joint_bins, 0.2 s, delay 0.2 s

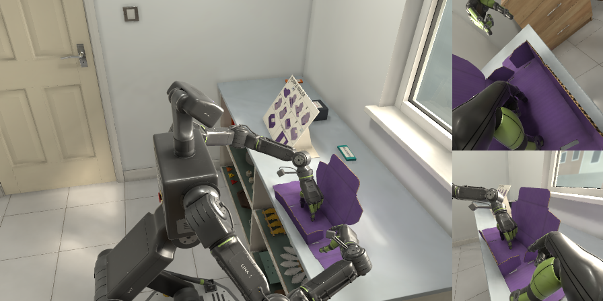R joints 34 52 -29 90 114 -65 -22, 474 -204 884, -23 61 -76, 74 62 27, 56, tips 15 -2 124, 15 93 127, 6 44 75, -10 40 66, -21 39 59. L joints 64 28 -74 78 90 -58 -47, 520 41 777, 7 0 -100, -7 100 -1, 46, tips 16 -5 124, 15 -89 126, 6 -43 74, -10 -41 66, -21 -40 59. Torso joints 353. Base. Camera -124 -1035 1905, 22 80 -56, 97 -26 1

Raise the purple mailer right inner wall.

142 120 123 113 122 107 95 124 128 130 127 128 128 128 128 128 127 127 128 128 128 128 129 128 128 128 128 128 128 128 111 128 128 128 128 128 128 128 128 128 128 128 128 128 128 128 128 128 128 128
